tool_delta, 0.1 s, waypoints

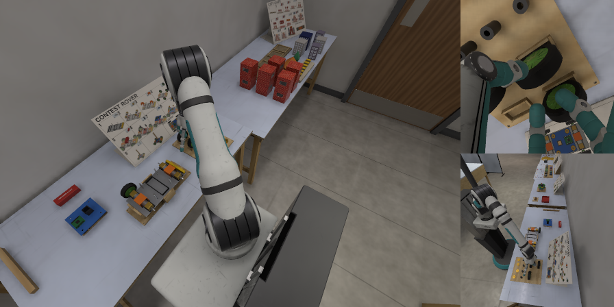R -207 779 687, 0 100 0, -85 0 53, 40, tips 0 -28 147, 112 -37 129, 17 22 147, -17 23 146, -112 -37 129. Base. Camera 1735, 0 81 59, 100 0 0

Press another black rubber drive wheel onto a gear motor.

R499500500500500500501t500499500i500500500m500500500r500500500l500501500 B500500500
